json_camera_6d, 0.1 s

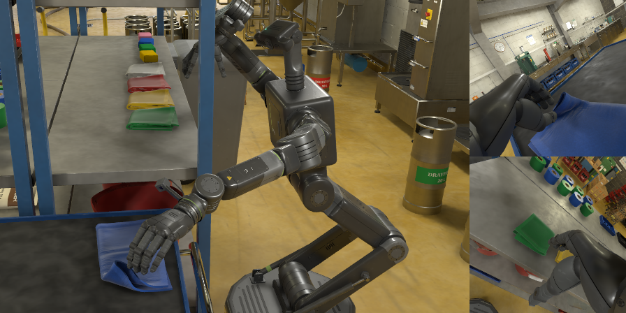R -93 -261 1821, -4 92 39, -98 4 -18, 96, tips 15 -12 123, 21 106 124, 4 106 125, -13 107 122, -28 104 102. L -198 220 1174, -46 88 -12, 32 28 90, 12, tips 15 -33 125, 21 -60 125, 4 -60 126, -12 -60 122, -28 -61 109. Camera 1675, 3 -92 -39
{"right": {"position": [-0.093, -0.261, 1.821], "rotation": [0.179, 0.389, -0.904, -0.983, 0.036, -0.179], "gripper": 0.096, "thumb": [0.015, -0.012, 0.123], "index": [0.021, 0.106, 0.124], "middle": [0.004, 0.106, 0.125], "ring": [-0.013, 0.107, 0.122], "little": [-0.028, 0.104, 0.102]}, "left": {"position": [-0.198, 0.220, 1.174], "rotation": [-0.829, -0.378, 0.412, 0.319, 0.284, 0.904], "gripper": 0.012, "thumb": [0.015, -0.033, 0.125], "index": [0.021, -0.060, 0.125], "middle": [0.004, -0.060, 0.126], "ring": [-0.012, -0.060, 0.122], "little": [-0.028, -0.061, 0.109]}}

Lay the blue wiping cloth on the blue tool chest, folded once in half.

{"right": {"position": [-0.093, -0.261, 1.821], "rotation": [0.179, 0.389, -0.904, -0.983, 0.035, -0.179], "gripper": 0.096, "thumb": [0.015, -0.012, 0.123], "index": [0.021, 0.106, 0.124], "middle": [0.004, 0.106, 0.125], "ring": [-0.013, 0.107, 0.122], "little": [-0.028, 0.104, 0.102]}, "left": {"position": [-0.197, 0.220, 1.174], "rotation": [-0.829, -0.378, 0.412, 0.319, 0.285, 0.904], "gripper": 0.015, "thumb": [0.015, -0.031, 0.125], "index": [0.021, -0.062, 0.125], "middle": [0.004, -0.062, 0.125], "ring": [-0.012, -0.063, 0.122], "little": [-0.028, -0.065, 0.109]}}
